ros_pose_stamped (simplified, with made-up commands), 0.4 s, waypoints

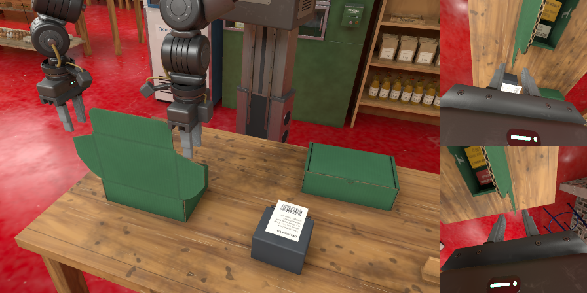R 636 -152 253, -2 0 -100, 97 23 -2, 35. L 563 152 255, -3 0 -100, -97 -23 3, 35. Base. Camera 1038 535 665, -69 -45 -56, -55 83 1
right_pose: {position: {x: 0.6361, y: -0.1521, z: 0.2535}, orientation: {x: -0.620, y: -0.785, z: 0.007, w: 0.008}}
right_gripper: {position: 0.0353}
left_pose: {position: {x: 0.5633, y: 0.1525, z: 0.2547}, orientation: {x: 0.784, y: -0.620, z: -0.009, w: 0.010}}
left_gripper: {position: 0.0346}
base: {forward: 0.0000, left: 0.0000, turn_left: 0.000}

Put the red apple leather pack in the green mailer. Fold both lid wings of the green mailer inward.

right_pose: {position: {x: 0.6328, y: -0.1530, z: 0.2038}, orientation: {x: -0.616, y: -0.787, z: 0.003, w: 0.003}}
right_gripper: {position: 0.0002}
left_pose: {position: {x: 0.5588, y: 0.1517, z: 0.2046}, orientation: {x: 0.783, y: -0.622, z: -0.002, w: 0.004}}
left_gripper: {position: 0.0000}
base: {forward: -0.0001, left: 0.0000, turn_left: 0.000}
